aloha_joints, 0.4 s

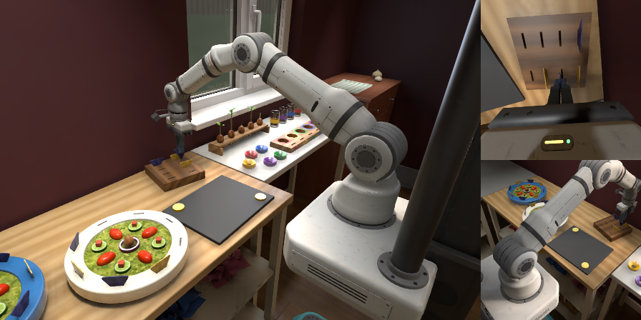R joints 0 59 64 0 57 -80, 754 1 898, 0 1 -100, 98 -17 0, 2. Torso joints 545. Base. Camera -101 689 1406, 56 -69 -45, -77 -64 3
[0.001, 1.025, 1.117, 0.009, 0.999, -1.403, 0.02, 0.545, 0.000, 0.000, 0.000]

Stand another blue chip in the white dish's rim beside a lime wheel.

[-0.089, 0.841, 1.423, 0.009, 0.884, -1.496, 0.05, 0.545, 0.000, 0.000, 0.000]
